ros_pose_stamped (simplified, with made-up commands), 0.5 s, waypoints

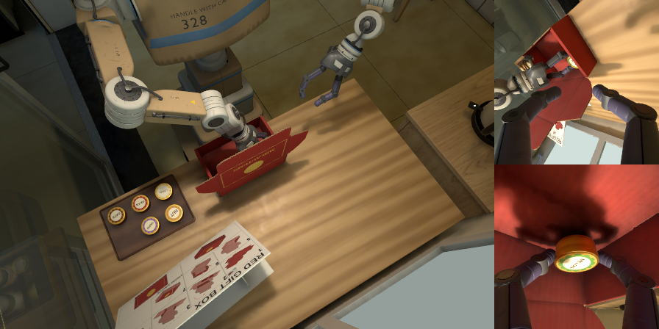R 467 -36 835, 32 36 -88, -62 78 9, 50, tips 0 -33 146, 0 33 146. L 433 136 1002, 12 -66 -74, 53 67 -51, 39, tips 0 28 146, 0 -27 146. Base. Camera 785 -264 1808, -31 16 -94, 49 87 -1
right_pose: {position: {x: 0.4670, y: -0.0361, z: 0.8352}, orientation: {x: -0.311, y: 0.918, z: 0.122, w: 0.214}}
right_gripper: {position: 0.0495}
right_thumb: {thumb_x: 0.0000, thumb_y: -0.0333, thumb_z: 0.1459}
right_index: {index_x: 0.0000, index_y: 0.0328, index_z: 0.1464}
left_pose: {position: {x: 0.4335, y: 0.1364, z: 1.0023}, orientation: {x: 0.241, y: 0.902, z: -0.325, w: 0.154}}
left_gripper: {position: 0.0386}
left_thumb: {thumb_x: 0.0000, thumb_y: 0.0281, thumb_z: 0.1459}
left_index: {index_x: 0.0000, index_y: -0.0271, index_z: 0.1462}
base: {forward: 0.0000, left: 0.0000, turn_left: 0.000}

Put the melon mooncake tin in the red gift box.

right_pose: {position: {x: 0.4668, y: -0.0362, z: 0.8234}, orientation: {x: -0.309, y: 0.918, z: 0.122, w: 0.216}}
right_gripper: {position: 0.0346}
right_thumb: {thumb_x: 0.0000, thumb_y: -0.0302, thumb_z: 0.1459}
right_index: {index_x: 0.0000, index_y: 0.0289, index_z: 0.1464}
left_pose: {position: {x: 0.4333, y: 0.1366, z: 1.0024}, orientation: {x: 0.241, y: 0.902, z: -0.325, w: 0.154}}
left_gripper: {position: 0.0383}
left_thumb: {thumb_x: 0.0000, thumb_y: 0.0284, thumb_z: 0.1461}
left_index: {index_x: 0.0000, index_y: -0.0269, index_z: 0.1462}
base: {forward: 0.0000, left: -0.0001, turn_left: 0.000}
